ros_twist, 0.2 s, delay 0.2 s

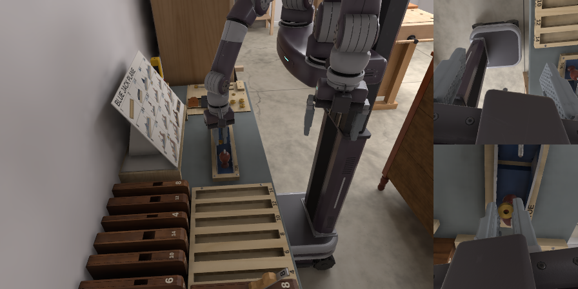R 387 172 107, 0 -1 -100, -96 -26 0, 19. L 131 445 322, 0 -1 -100, 96 -28 0, 94. Base. Camera 400 971 716, 0 -79 -62, -100 4 -5

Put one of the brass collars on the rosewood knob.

right_twist: {linear: {x: 0.000, y: 0.001, z: -0.003}, angular: {x: -0.03, y: 0.00, z: 0.00}}
right_gripper: {position: 0.015}
left_twist: {linear: {x: 0.000, y: -0.002, z: 0.001}, angular: {x: 0.00, y: 0.00, z: 0.00}}
left_gripper: {position: 0.094}
cmd_vel: {linear: {x: 0.000, y: 0.000}, angular: {z: 0.00}}
